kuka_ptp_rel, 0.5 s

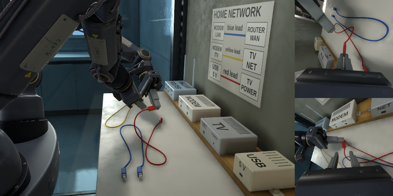R joints -12 44 34 118 54 -28 145, 437 133 125, 52 56 -64, 19 -81 -56, 34. L joints 40 42 33 92 11 54 -7, 508 186 87, 9 -76 -64, -22 61 -76, 3. Torso joints 462. Base. Camera 275 -657 372, 22 93 -28, 97 -23 0

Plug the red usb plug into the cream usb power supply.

R: PTP_REL {A1 -0.81, A2 7.69, A3 -1.10, A4 -5.89, A5 -3.69, A6 -1.37, A7 0.08}
L: PTP_REL {A1 2.56, A2 2.88, A3 2.81, A4 -1.02, A5 1.25, A6 4.97, A7 -5.54}
L: GRIP(0.0)
